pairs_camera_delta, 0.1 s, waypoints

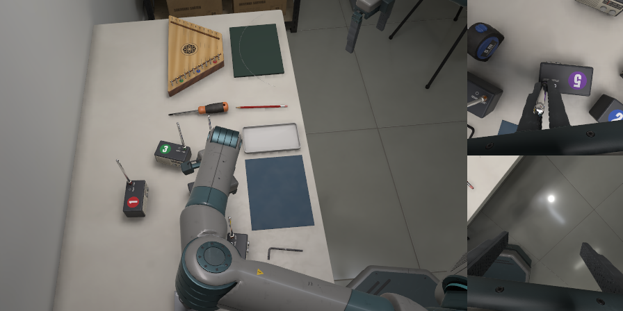R 400 -361 1253, 4 51 86, 77 -57 30, 128. L -66 126 1151, -17 59 79, -51 -73 44, 10. Camera 1126, -4 -51 -86

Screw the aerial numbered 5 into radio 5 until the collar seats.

R: position x=+0 y=+0 z=+1 rotation rx=+0.1 ry=+0.0 rz=+0.0 | L: position x=+2 y=+7 z=+0 rotation rx=+1.6 ry=+25.4 rz=+42.7 grip=-10
